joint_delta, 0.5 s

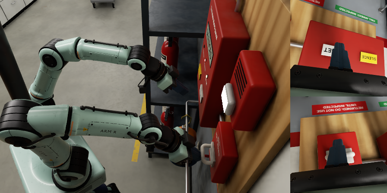R joints 35 -25 4 121 -24 24 16, 285 -457 1108, 57 -40 -72, 58 81 0, 0. L joints -67 38 -20 68 -21 44 21, 409 -256 1171, 58 -41 -71, 58 81 0, 0. Torso joints 312. Camera -42 -643 1738, 41 57 -71, 79 -61 -3

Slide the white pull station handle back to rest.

R487491500466508537491500 L499501500501500500502500
